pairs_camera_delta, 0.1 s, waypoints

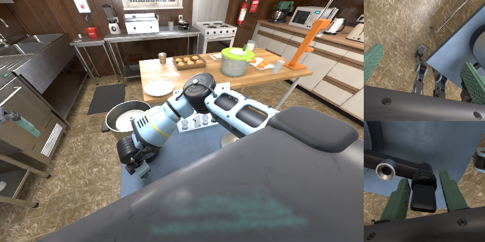R -183 239 572, -1 67 74, 72 52 -46, 42. L -507 68 356, 1 68 73, 71 -52 48, 110. Base. Head -27 47. Camera 718, 0 -68 -74

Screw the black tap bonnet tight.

R: position x=+0 y=+0 z=-1 rotation rx=+0.0 ry=-9.8 rz=-11.3 grip=+1 | L: position x=+0 y=+0 z=+0 rotation rx=+0.1 ry=+0.2 rz=+0.2 | base forward=+0 left=-1 turn_left=+0.0
